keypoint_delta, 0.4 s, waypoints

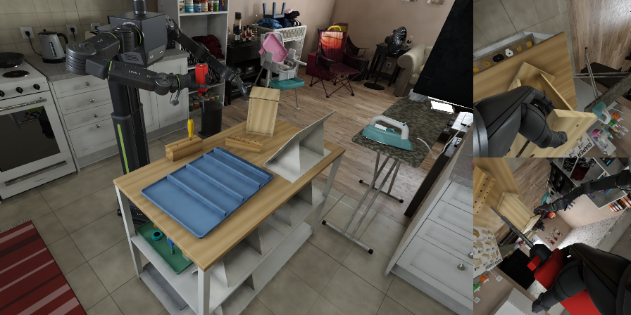R -86 409 1132, 100 1 -5, 5 0 100, 30, tips 12 -1 106, 22 45 100, 4 38 100, -12 39 99, -24 48 90. L 158 603 1618, 91 -14 -39, -16 -99 -3, 40, tips 13 -13 105, 17 -66 105, 3 -65 105, -10 -66 102, -24 -68 91. Base. Camera 1646, 4 57 82, 100 -7 0

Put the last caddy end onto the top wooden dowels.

R499499501502501514500501485t497524502i494486493m501494495r503492495l504493497 L455500520498495501500504501t500501500i500500500m500501500r500501500l500500500 B500500500
